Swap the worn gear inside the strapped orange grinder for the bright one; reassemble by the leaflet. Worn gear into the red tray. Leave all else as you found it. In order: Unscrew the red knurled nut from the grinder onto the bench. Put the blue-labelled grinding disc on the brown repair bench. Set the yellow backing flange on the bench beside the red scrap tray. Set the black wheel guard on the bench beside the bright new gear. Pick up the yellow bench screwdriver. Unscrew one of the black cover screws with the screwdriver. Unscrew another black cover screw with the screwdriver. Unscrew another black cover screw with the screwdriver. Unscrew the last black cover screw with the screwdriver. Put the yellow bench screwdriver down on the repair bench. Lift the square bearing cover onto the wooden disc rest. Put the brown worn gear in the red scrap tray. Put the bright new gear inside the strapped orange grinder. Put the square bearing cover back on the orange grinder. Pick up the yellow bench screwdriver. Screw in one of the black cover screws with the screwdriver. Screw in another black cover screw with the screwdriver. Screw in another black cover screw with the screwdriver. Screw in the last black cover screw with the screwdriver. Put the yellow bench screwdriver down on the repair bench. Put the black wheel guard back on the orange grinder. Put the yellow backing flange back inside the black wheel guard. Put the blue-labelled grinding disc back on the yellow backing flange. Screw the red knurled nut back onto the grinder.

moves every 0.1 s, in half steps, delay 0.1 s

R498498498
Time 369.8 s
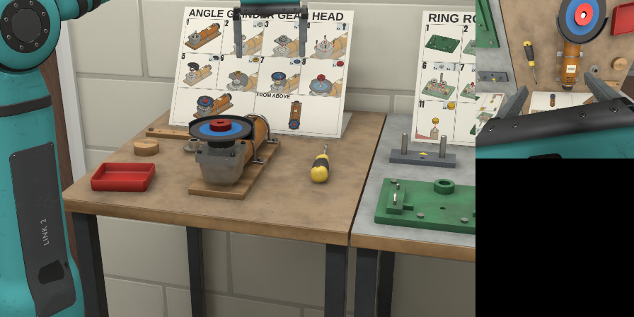C522 R514571568500600500400500503110

E496490
E486466
E474439
E468423
E470429
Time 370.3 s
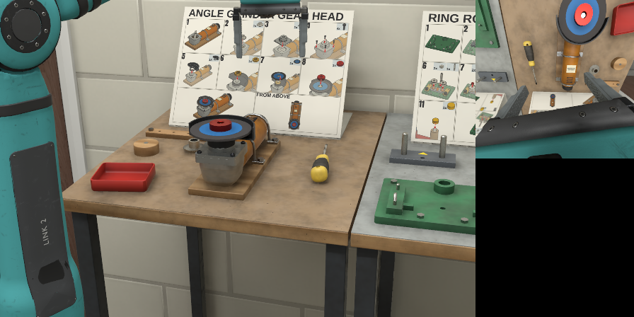C522 R514571568500600500400500503110

E480453
hold
hold
hold
hold
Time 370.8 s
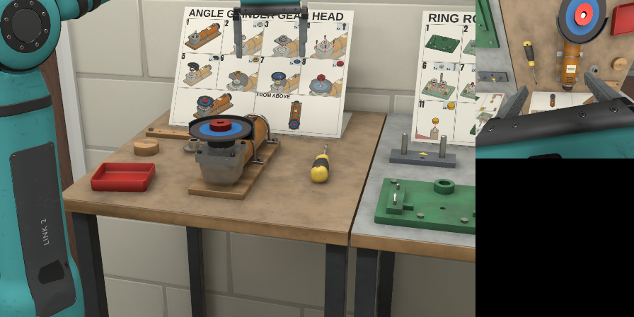C522 R514571568500600500400500503110

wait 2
R492494492500524500460
R486494484500548500460
R476490475500578500460
R471490472500598500474
R469488469499610498500
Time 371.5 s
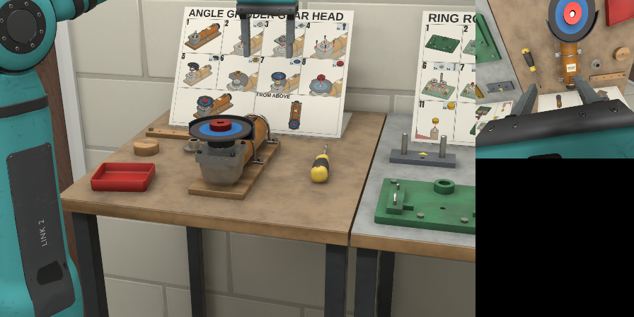C522 R512571566499600500406500534056

R470490468499614498500
R469490468500614500500
R469488469500614500500
R469488468500614500500
R469490467500614500500
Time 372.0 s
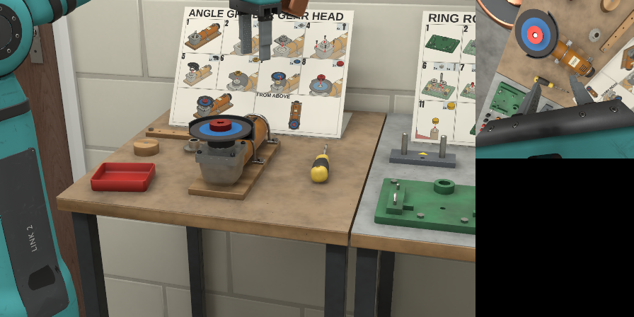C522 R505569559500600500465500594056

R468490466500616500500
R469488467500616500500
R469488468500614500500
R469490469500614500500
R470490468498614501500
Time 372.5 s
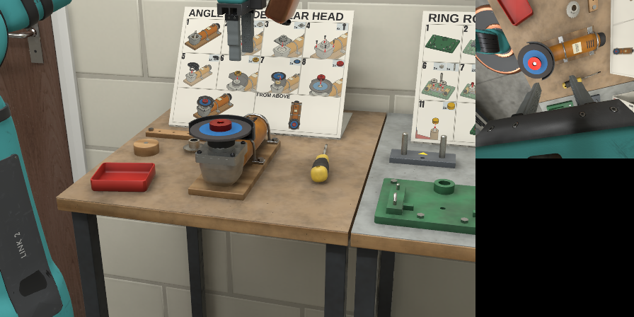C522 R499567552500600501549500587056

R468490468498614501500
R469490469500614500500
R470490469500612500500
R474490472500596500500
R481492478499574502500
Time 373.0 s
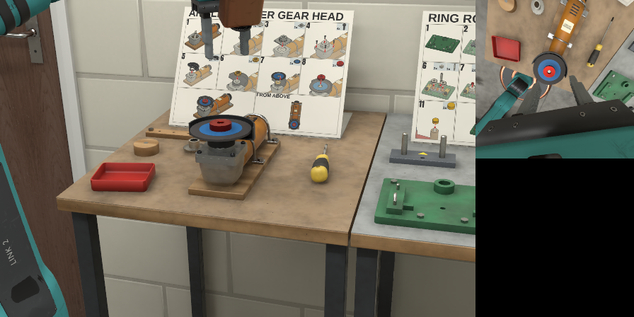C522 R492565546500600501598500519056

R490494487498544500500
R494496492
R498498496
hold
hold
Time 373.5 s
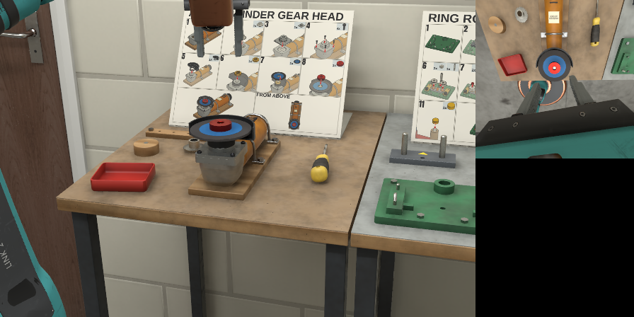C522 R490565544500600499600500493056

hold
hold
R498496496
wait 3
R500498498
hold
R500502498
R500526494502500502500
R497554492
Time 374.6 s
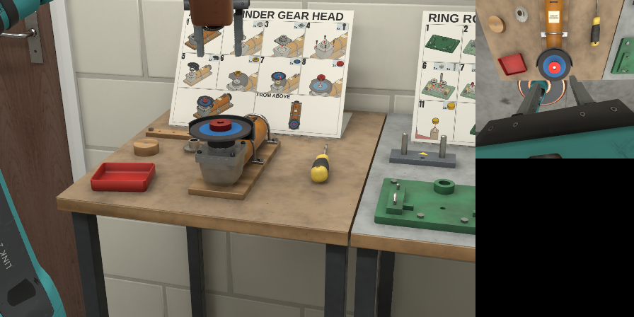C522 R490565544500600500600500493056

R495588488
R493608486
R493618486
R495612490
R498588494
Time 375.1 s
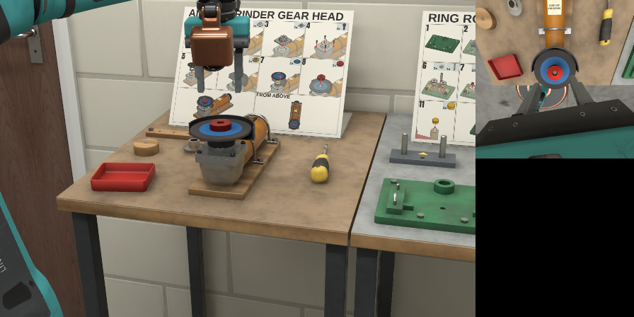C522 R490586542499600500600501493056

R500562496
R500542496
R500530498
R498518498
hold
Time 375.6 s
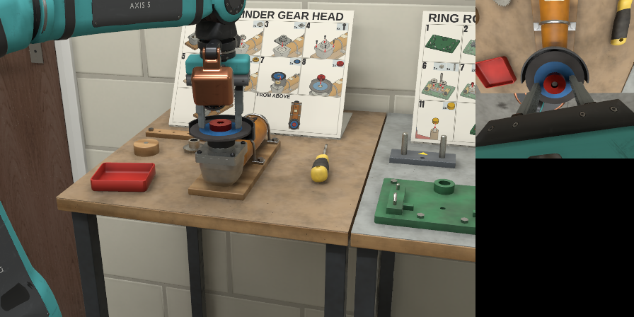C522 R490598541500600500600500493056

R498506498
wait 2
R498500498
R498494498500500500460
R498492498500500500460
R500492498500500500460
R498494498500500500460
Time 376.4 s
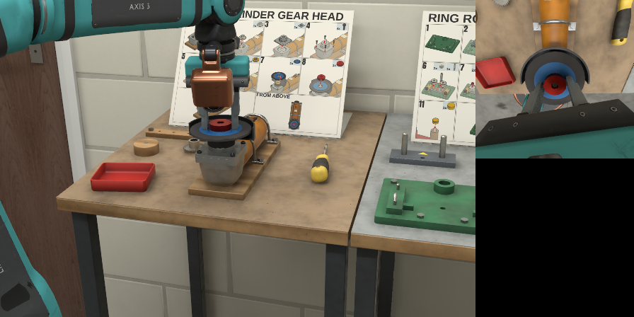C522 R490598541500600500600500493040

R498494498500492500500
R498494498500454500500
R498494498500410500500
R498494498500378500500
R498494498500366500500
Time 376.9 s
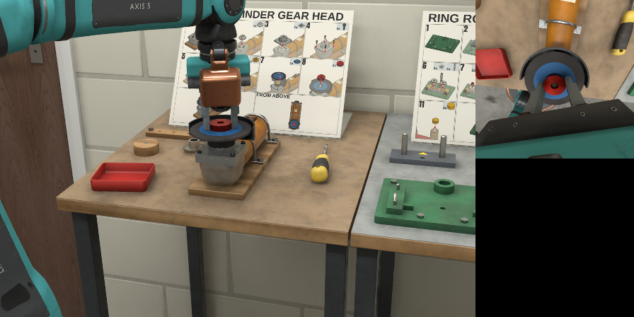C522 R490598541500600500597500526040

R496494499500364500500
R497494498500362500500
R497494497500362500500
R496494498500362500500
R497494497500362500500
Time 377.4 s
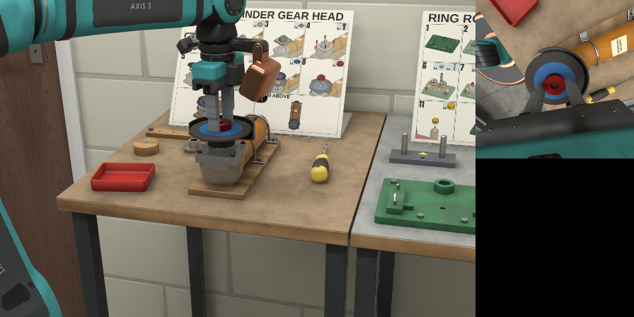C522 R490598542500600500528500596040

R495494497500362500500
R496494496500362500500
R495494495500362500500
R496494494500362500500
R496494495500364500500
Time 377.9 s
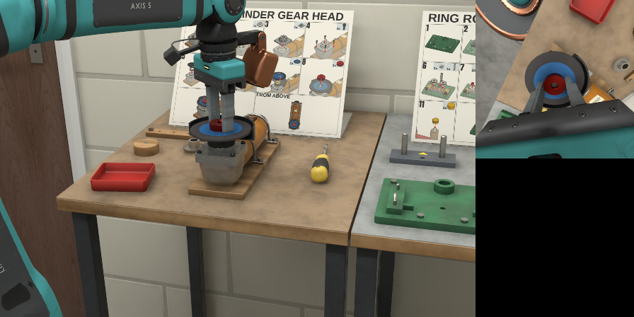C522 R490598542500600500431500573040

R496494493498364501500
R496494493498362501500
R498494492498362501500
R497494494498362500500
R499494494498362500500
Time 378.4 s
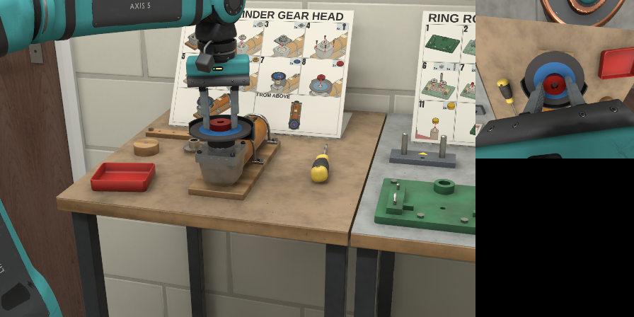C522 R490598542500600500402500478040

R498494493498362499500
R500494493498362499500
R500494494499364499500
R501494494499364498500
R500494496499362498500
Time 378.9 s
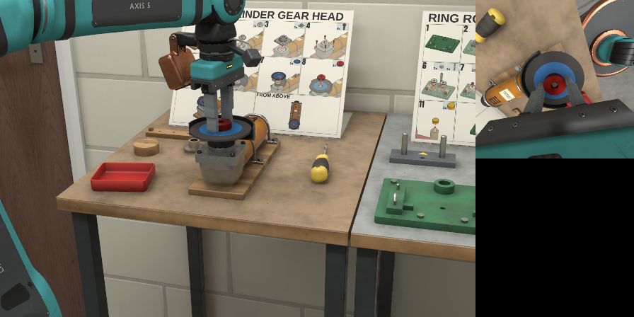C522 R489598542500600500469500405040

R501494496500362498500
R500494496500370498510
R501494496500408498500
hold
hold
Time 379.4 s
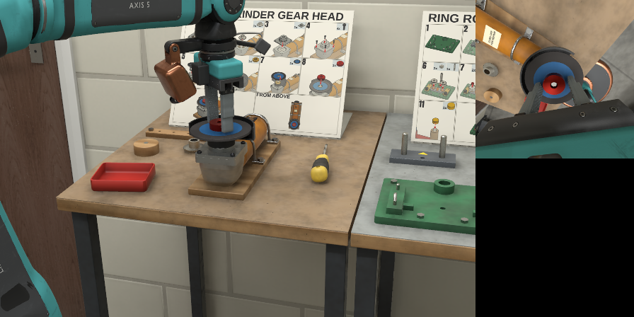C522 R489597541500600500555500417050

R498498499500504500500
R498498499500546500500
R499498497500590500500
R501498498500622500500
R501498498500634500500
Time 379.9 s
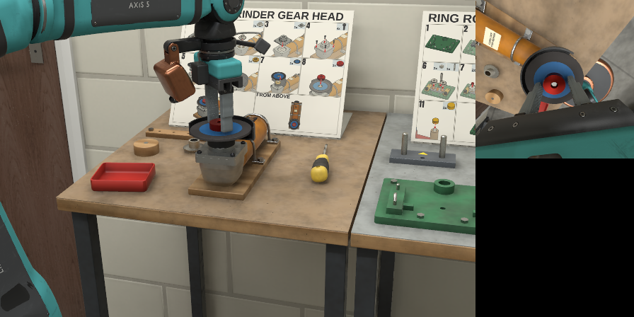C522 R489597541500600500528500404050

R500498498500636500500
R498498498502636500500
R500498498502636500500
R499498498502636499500
R500498497500636500500
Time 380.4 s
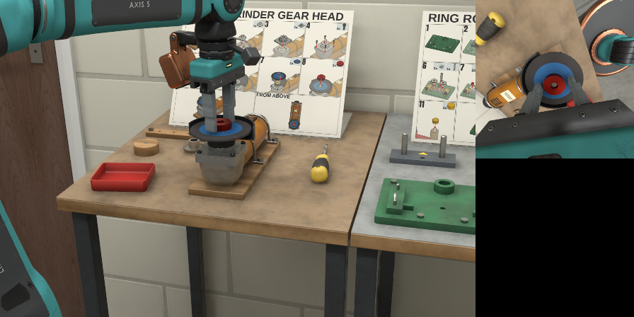C522 R490597541500600500432500427050

R500498497500638500500
R499498497500638500500
R499498497500636500500
R498498498500636500500
R498498498500636498500
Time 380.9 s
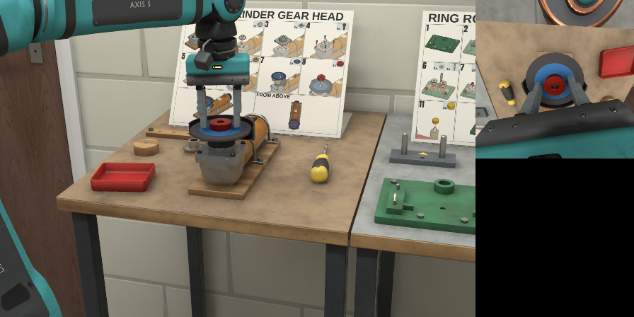C522 R490597541500600499402500522050

R499498498499636498500
R499498498502636499500
R499498499501636499500
R498498499500636500500
R498498499500636500500
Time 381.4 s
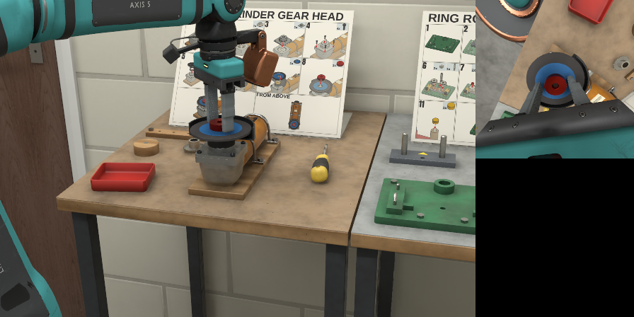C522 R489597541500600500469500595050

R500498498500636500500
R500498498500636500500
R500498498500636500500
R499498498500636500500
R499498498500636500500
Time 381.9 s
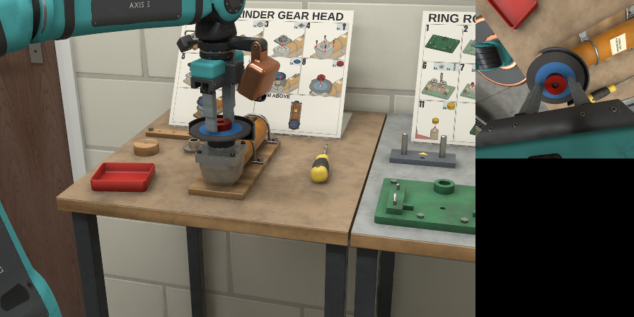C522 R489597541500600500566500575050

R499498499499636501500
R498498499499630502500
R501498498500590500500
R500498498500546500500
hold
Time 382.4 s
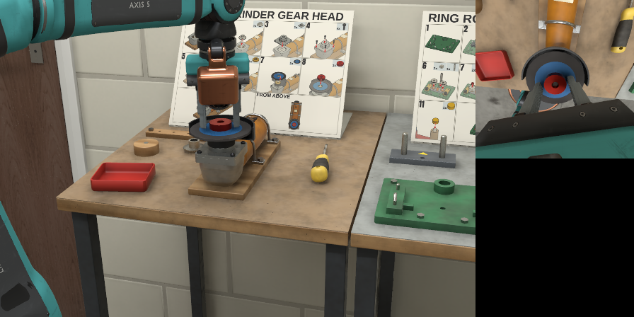C522 R489597541500600500600500496050

R500498498500504500460
R500498498500500500460
R500498498500500500460
R498498498500500500490
R498498498500500500490
R498498498500500500490
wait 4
R498498498500454500500
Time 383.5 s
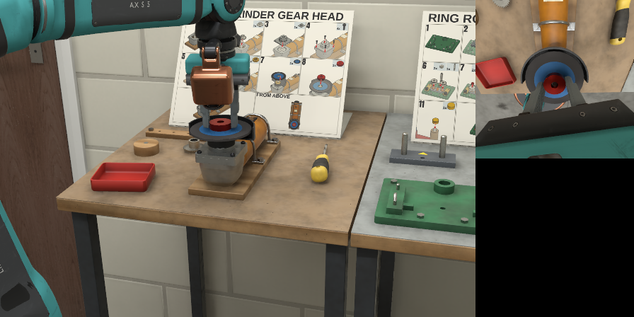C522 R490597541500600500600500492040

R498498498500406500500
R498498498500372500500
R498498498500364500500
R496498499500364500500
R497498498500362500500
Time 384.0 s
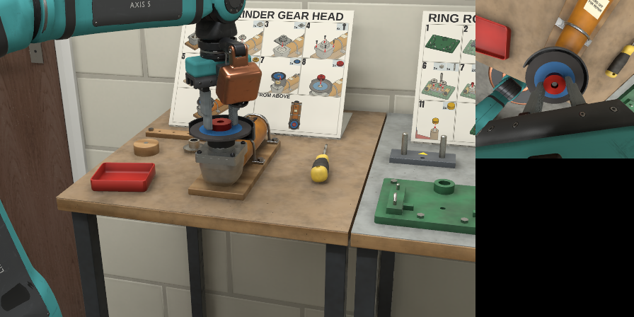C522 R490597541500600500579500561040

R497498497500362500500
R496498498500362500500
R497498497500362500500
R495498497500362500500
R496498496500362500500
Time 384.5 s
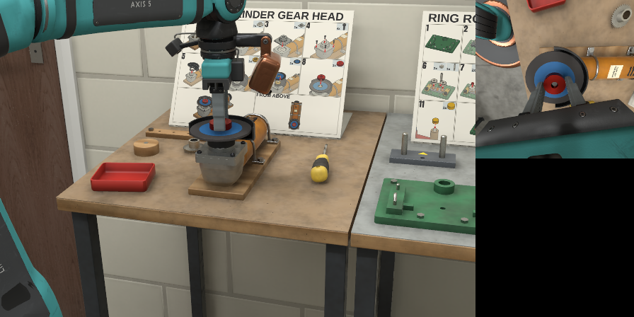C522 R490597542500600500487500599040

R495498495500362500500
R496498494500362500500
R496498495500362500500
R496498493497362500500
R496498493497362499500
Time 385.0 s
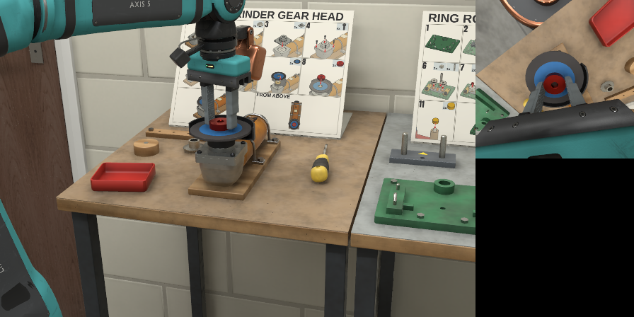C522 R490597542500600501408500539040

R498498492497362499500
R497498494498362500500
R499498494498362500500
R498498493498362499500
R500498493498362499500
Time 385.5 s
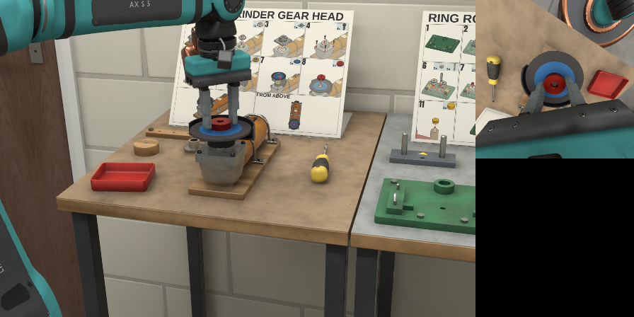C522 R489597542500600501419500441040

R500498494499362499500
R501498494499362498500
R500498496499362498500
R501498496500362498500
R500498496500370500510
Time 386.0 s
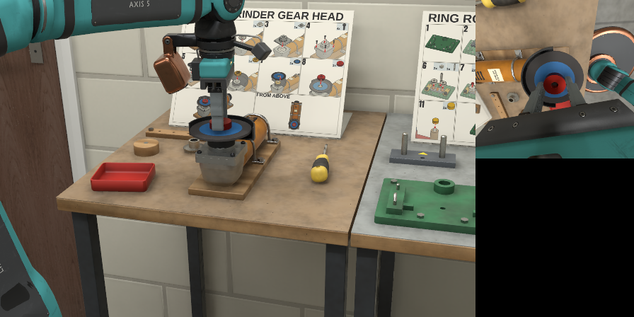C522 R489597542500600500510500401040

R501498496500408500500
R499498497500452500500
hold
R498498499500504500500
R501498498500546500500
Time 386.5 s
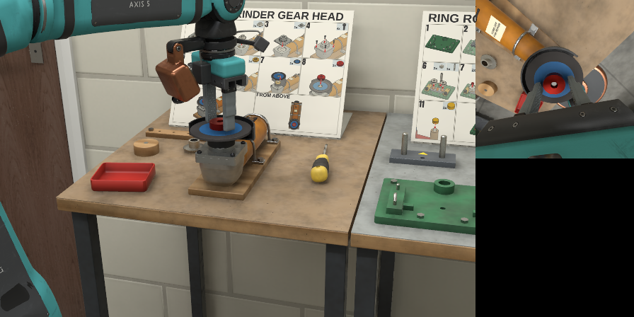C522 R489597541500600500557500418050

R501498498500592500500
R499498497500622500500
R499498497500634500500
R498498498500636500500
R500498498500636500500
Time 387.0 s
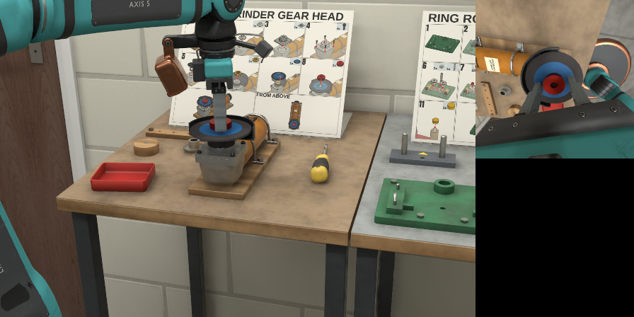C522 R489597541500600500487500401050

R500498498500636500500
R499498498500636500500
R499498498500636500500
R500498497501636498500
R499498497501636498500
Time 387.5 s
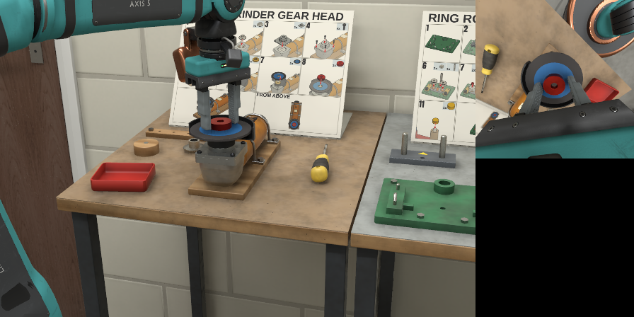C522 R489597541500600499408500460050

R499498497501636498500
R498498498500636500500
R500500498500638500500
R499498498500638500500
R499498498500636500500
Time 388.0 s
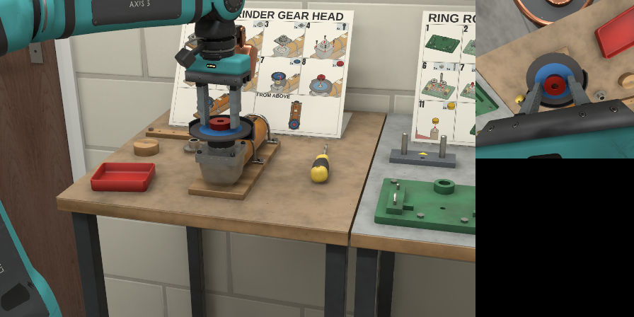C522 R489597541500600500420500559050

R499498499500636500500
R498498499500636500500
R500498500500636500500
R500498498500636500500
R500498498500636500500
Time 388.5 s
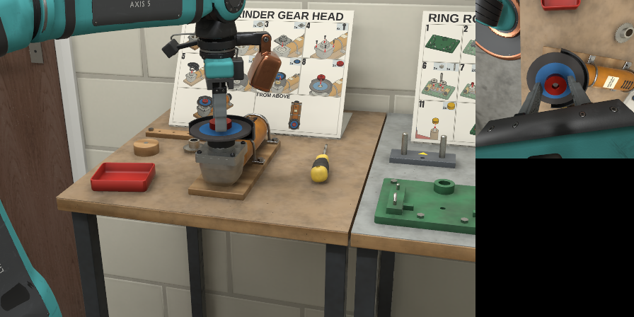C522 R489597541499600500510500599050

R500498498498636498500
R499498498497636499500
R499498498500636500500
R499498499500636500500
R499498497500630500500
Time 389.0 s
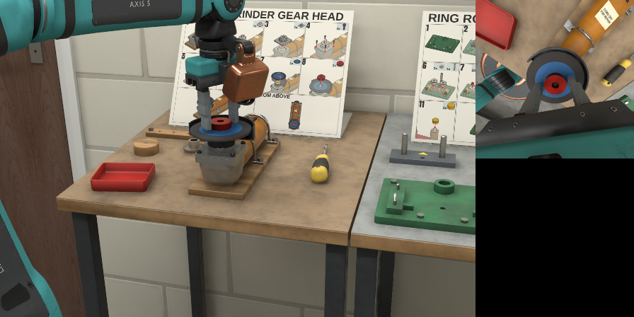C522 R489597541500600500591500542050

R501498498500590500500
R500498498500546500500
hold
R498498498500502500460
R500498498500500500460
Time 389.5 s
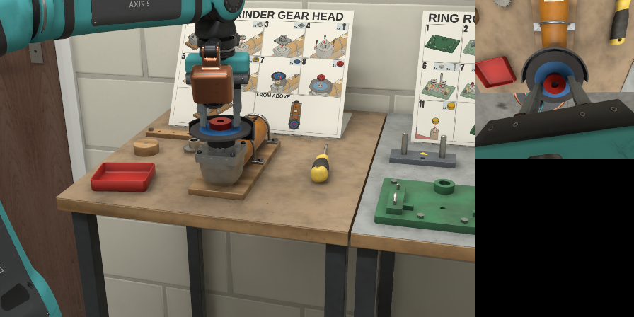C522 R489597541500600500600500493047

R500498498500500500460
R498498498500500500490
R498498498500500500490
R498498498500500500490
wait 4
R498498498500454500500
R498498498500408500500
R498498498500374500500
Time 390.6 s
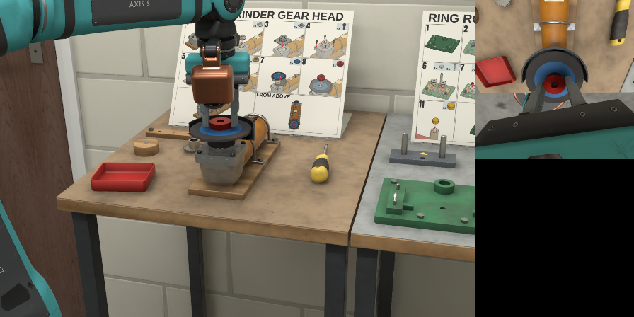C522 R490597541500600500600500506041

R498498498500364500500
R496498499500362500500
R497498498500362500500
R497498497500362500500
R496498498500362500500
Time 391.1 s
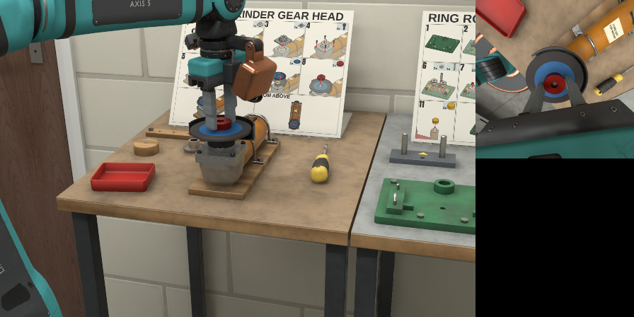C522 R490597541500600500548500588041

R497498497500362500500
R495498497500362500500
R496498496500362500500
R495498495500362500500
R496498494497362501500
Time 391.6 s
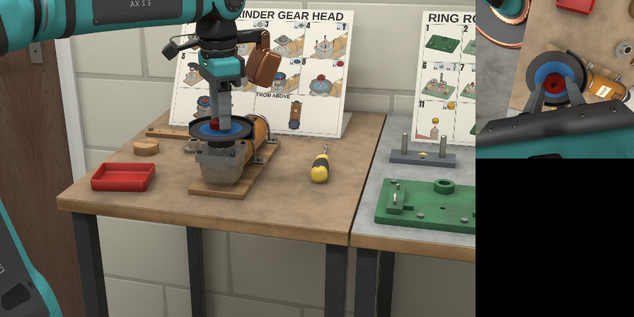C522 R490597542500600500448500586041

R496498495497362500500
R496498493498362501500
R496498493498362501500
R498498492498362501500
R497498492498362500500
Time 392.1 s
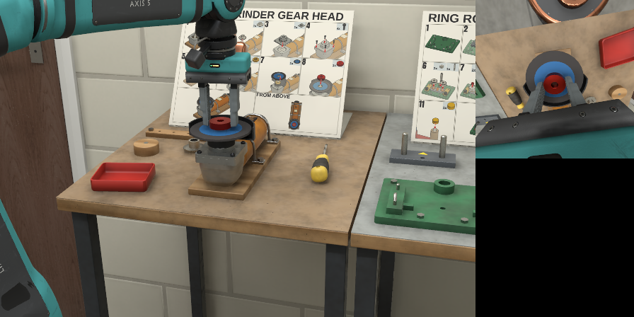C522 R490596542500600500400500499041

R499498494498362500500
R498498493498362499500
R500498493498362499500
R500498494499362499500
R501498494499362498500
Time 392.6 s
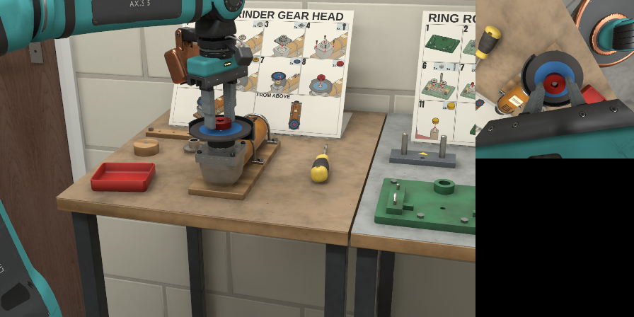C522 R489596542500600500450500413041

R500498496499362498500
R501498496500362498500
R500498496500370500510
R501498496500408500509
R502498496500452500500
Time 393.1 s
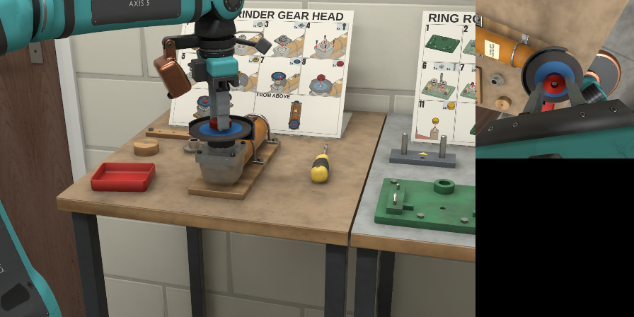C522 R489596541500600500547500412051

hold
R498498499501504498500
R498498499501546498500
R498498499500590500500
R499498497500622500500
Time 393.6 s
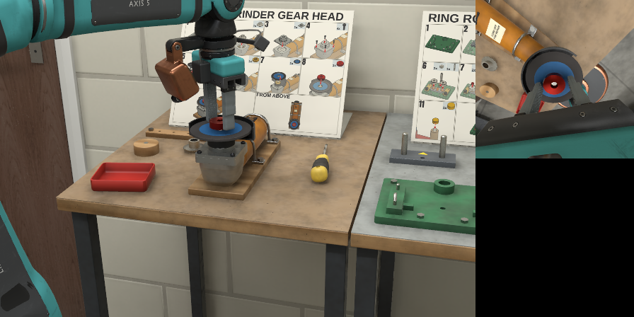C522 R489596541500600500545500411050

R501500498500634500500
R500498498500638500500
R500498498500638500500
R500498498502638500500
R499498498502638499500
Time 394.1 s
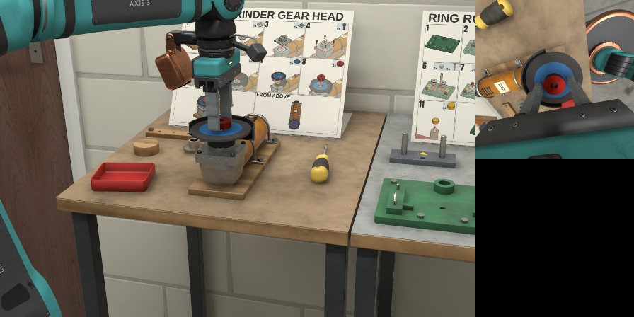C522 R490596541500600499448500415050

R498498497502638499500
R500498497500636500500
R499498497500636500500
R501498498500638500500
R498498498500638500500
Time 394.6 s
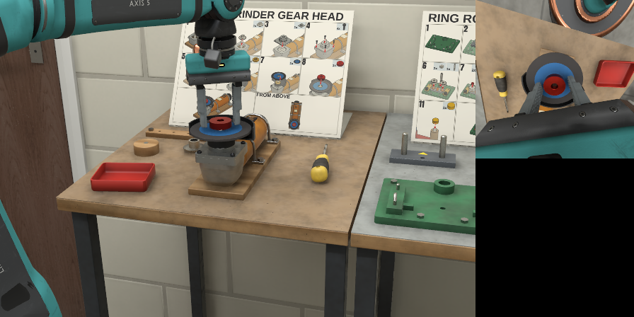C522 R490596541500600499400500502050

R498498498500638500500
R499498498500636500500
R499498498501636497500
R499498499500636497500
R498498499500638500500
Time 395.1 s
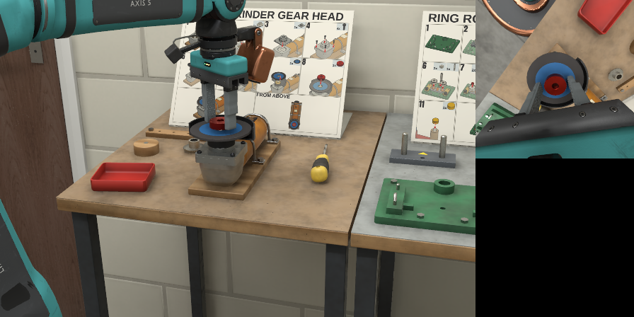C522 R490596541500600500452500588050

R499498497500638500500
R500498498500638500500
R500498498500636500500
R500498498500630500500
R499498498500590500500
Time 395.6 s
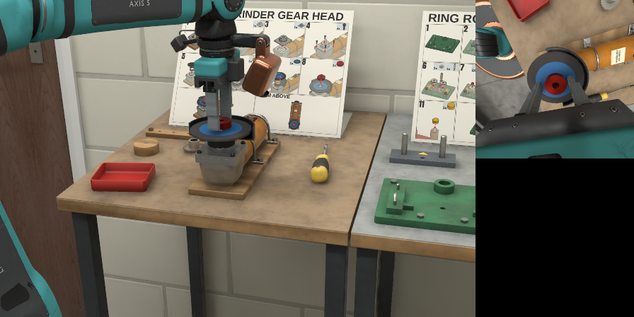C522 R489596541500600500552500586050

R499498498500546500500
hold
R499498499500502500460
R499498499500500500460
R500498497500500500460
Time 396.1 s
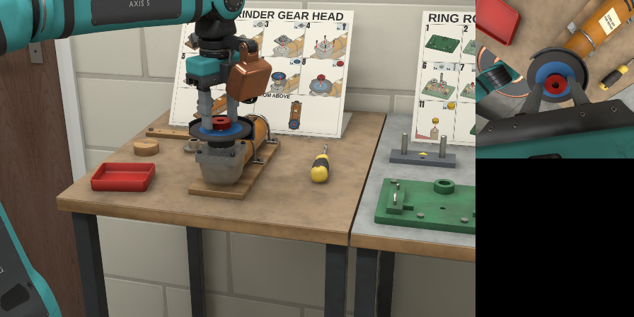C522 R490596542500600500575500566040

R498498496500500500490
R498498496499500501490
R498498496499500501490
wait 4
R498498496500454500500
R498498496500406500500
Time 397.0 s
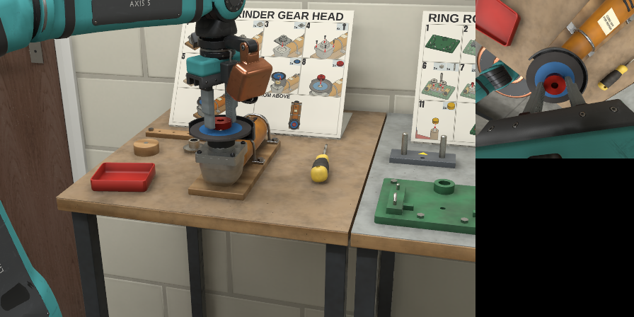C522 R490596542500600501571500570040

R499498496499372499500
R498498497499364498500
R498498496500362500500
R497498497498360500500
R498498496498360500500
